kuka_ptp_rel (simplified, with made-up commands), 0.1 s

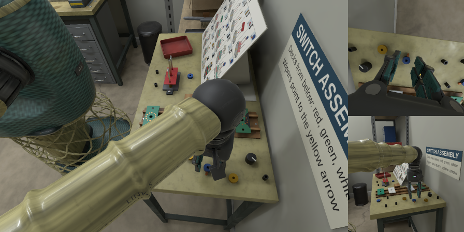R joints 121 61 61 111 -77 -84 -32, 679 -351 49, 1 0 -100, -98 21 -1, 38. Torso joints 427. Camera 642 -550 521, -11 59 -80, 99 7 -8

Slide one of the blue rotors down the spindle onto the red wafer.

PTP_REL {A1 -0.41, A2 -0.07, A3 -0.47, A4 0.16, A5 -0.46, A6 0.78, A7 0.17}
